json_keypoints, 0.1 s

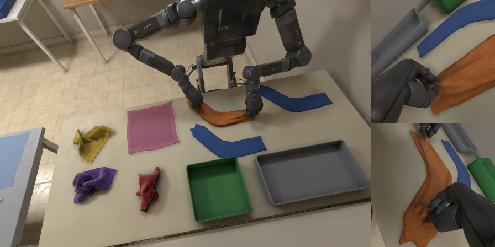R 293 -239 25, 0 0 -100, 80 60 0, 0, tips 16 46 121, 20 60 125, 4 56 124, -12 53 122, -27 55 109. L 413 26 25, 0 0 -100, -100 -1 0, 0, tips 17 -47 121, 22 -60 126, 4 -56 124, -12 -53 122, -27 -54 109. Base. Camera 920 -311 910, -50 -1 -87, 15 98 -10
{"right": {"points": [292.8, -238.4, 145.3, 284.6, -244.6, 25.3, 300.7, -232.7, 25.3], "thumb": [16.2, 45.9, 120.8], "index": [20.1, 59.8, 125.4], "middle": [3.6, 56.1, 123.8], "ring": [-12.4, 53.2, 122.0], "little": [-27.2, 55.1, 109.5]}, "left": {"points": [413.6, 26.6, 145.0, 403.3, 26.2, 25.0, 423.3, 26.4, 25.0], "thumb": [17.4, -46.9, 120.7], "index": [22.4, -59.7, 125.8], "middle": [4.5, -56.1, 124.1], "ring": [-12.3, -52.9, 121.6], "little": [-27.2, -54.1, 109.4]}, "base": [0.0, 0.0, 0.000]}

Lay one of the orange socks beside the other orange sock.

{"right": {"points": [292.0, -237.7, 143.6, 283.7, -243.8, 23.6, 299.7, -231.9, 23.6], "thumb": [19.2, 66.8, 109.8], "index": [19.7, 41.7, 118.2], "middle": [4.2, 49.8, 120.9], "ring": [-12.4, 53.1, 122.0], "little": [-27.1, 55.1, 109.5]}, "left": {"points": [412.6, 27.7, 142.5, 402.2, 27.2, 22.5, 422.2, 27.4, 22.4], "thumb": [18.4, -66.5, 110.5], "index": [19.9, -42.1, 118.1], "middle": [4.3, -50.4, 121.2], "ring": [-12.4, -53.8, 121.6]}, "base": [0.0, -0.1, 0.000]}
